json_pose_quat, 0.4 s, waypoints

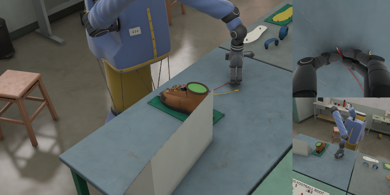R 717 194 802, 0 -6 -100, 84 -54 3, 5, tips 0 -15 158, 15 13 160, -15 13 159. Base. Camera 1942 -880 1911, -73 35 -59, 49 87 -9
{"arm": {"position": [0.717, 0.194, 0.802], "rotation": [0.026, 0.877, 0.480, -0.012], "gripper": 0.005, "thumb": [0.000, -0.015, 0.158], "index": [0.015, 0.013, 0.160], "middle": [-0.015, 0.013, 0.159]}, "base": [0.000, 0.000, 0.000]}

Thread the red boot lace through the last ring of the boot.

{"arm": {"position": [0.716, 0.194, 0.801], "gripper": 0.000, "thumb": [0.000, -0.010, 0.158], "index": [0.015, 0.008, 0.160], "middle": [-0.015, 0.009, 0.160]}}
